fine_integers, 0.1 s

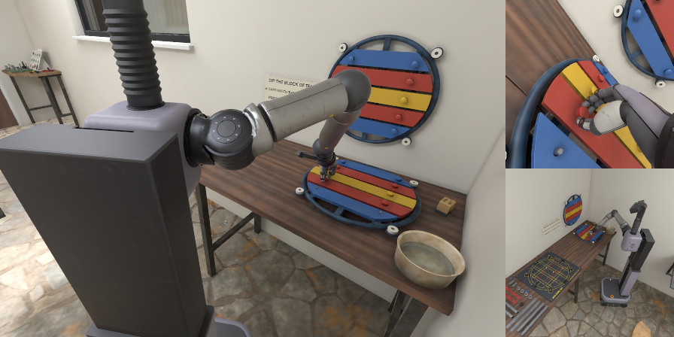R 482 -424 57, 0 0 -100, 87 -50 0, 15, tips 12 26 104, 20 55 105, 5 53 105, -9 36 47. Base. Camera -376 -280 594, 85 14 -51, 17 -99 0
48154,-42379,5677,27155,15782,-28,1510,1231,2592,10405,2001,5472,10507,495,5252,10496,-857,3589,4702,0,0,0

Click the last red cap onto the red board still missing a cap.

48155,-42329,5523,27159,15785,-17,0,1353,3410,10196,1864,4984,10367,470,4877,10367,-855,3592,4694,1,1,0
